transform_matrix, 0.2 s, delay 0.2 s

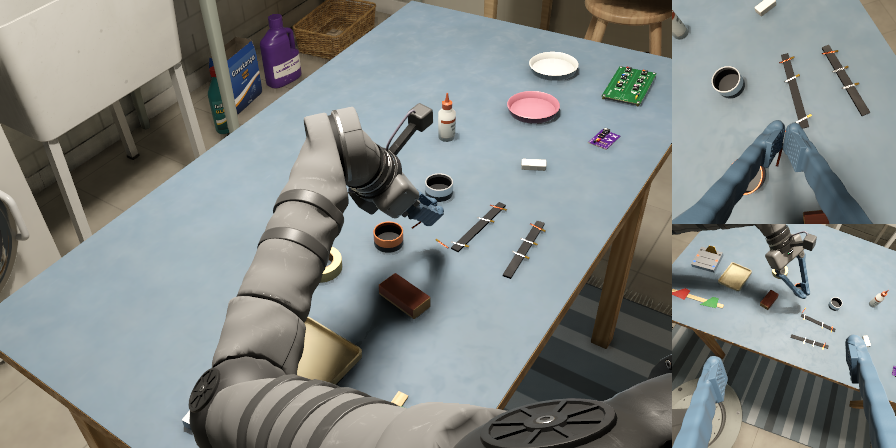R 412 -115 352, 45 51 -73, 87 -43 24, 124. L 658 76 79, 27 -56 -78, -96 -20 -18, 1. Camera -97 367 767, 74 -15 -66, -27 -96 -9
right matrix: 0.192 0.870 0.453 0.412 0.745 -0.430 0.510 -0.115 0.639 0.240 -0.731 0.352; gripper: 0.124
left matrix: 0.058 -0.962 0.267 0.658 -0.800 -0.205 -0.563 0.076 0.597 -0.181 -0.782 0.079; gripper: 0.001

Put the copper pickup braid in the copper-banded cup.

left matrix: 0.271 -0.907 0.321 0.694 -0.622 -0.420 -0.661 0.119 0.735 -0.021 -0.678 0.068; gripper: 0.000
